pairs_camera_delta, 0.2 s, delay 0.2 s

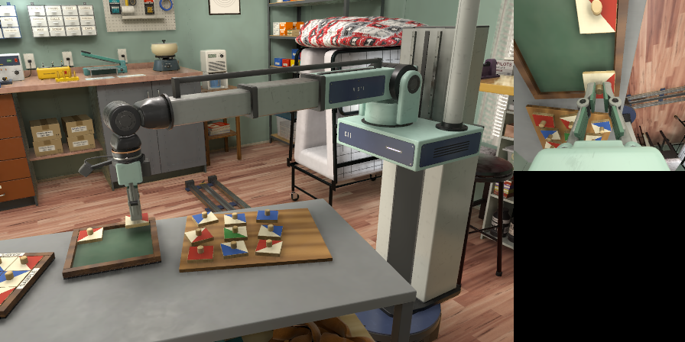R -289 98 961, 3 94 35, -29 -32 90, 12. Base. Camera 475, -3 -94 -34

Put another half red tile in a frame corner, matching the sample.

position x=+0 y=+19 z=+8 grip=-12 | base forward=+0 left=+0 turn_left=+0.0
